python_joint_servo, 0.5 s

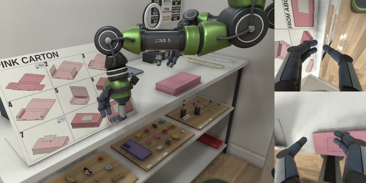R joints -12 -9 99 52 -68 90, 456 -38 120, 24 22 -94, -5 -97 -24, 72, tips 0 -45 145, 12 44 147, -12 44 147. L joints 43 -9 99 -12 -102 -48, 336 438 82, 38 -3 -92, -92 5 -39, 14, tips 0 15 145, 12 -16 146, -12 -15 146. Torso joints 806. Base. Camera -123 840 429, 60 -69 -40, -76 -65 0
right.servo_j([-0.201, -0.150, 1.721, 0.912, -1.188, 1.575])
right.gripper.move(0.072)
right.move_thumb(0.000, -0.045, 0.145)
right.move_index(0.012, 0.044, 0.147)
right.move_middle(-0.012, 0.044, 0.147)
left.servo_j([0.756, -0.154, 1.731, -0.216, -1.787, -0.846])
left.gripper.move(0.014)
left.move_thumb(0.000, 0.015, 0.145)
left.move_index(0.012, -0.016, 0.146)
left.move_middle(-0.012, -0.015, 0.146)
torso.move(0.806)
base.move(0.000, 0.000, 0.000)

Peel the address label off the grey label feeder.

right.servo_j([-0.212, -0.172, 1.746, 0.920, -1.149, 1.576])
left.servo_j([1.023, 0.090, 1.541, -0.052, -1.659, -1.090])
left.gripper.move(0.016)
left.move_thumb(0.000, 0.016, 0.145)
left.move_middle(-0.012, -0.016, 0.146)
